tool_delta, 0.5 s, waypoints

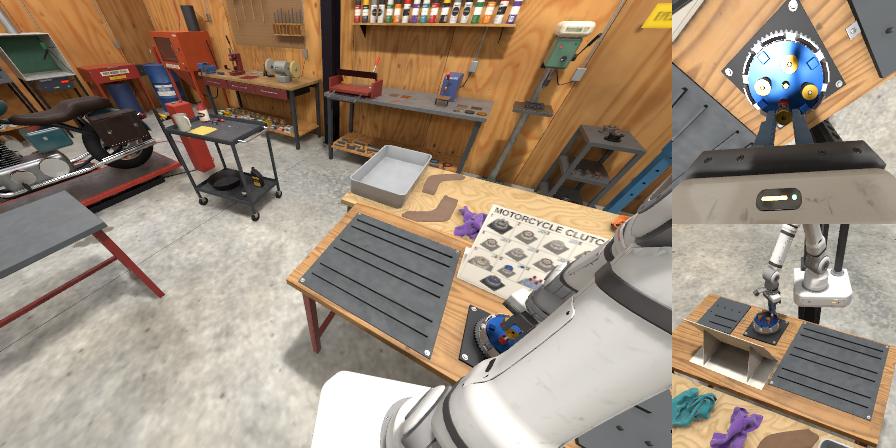R 465 607 241, 0 100 -1, 40 -1 -92, 23. Base. Camera 1584, 0 68 74, 100 0 0

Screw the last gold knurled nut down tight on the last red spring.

R500500519500500500478 B500500499
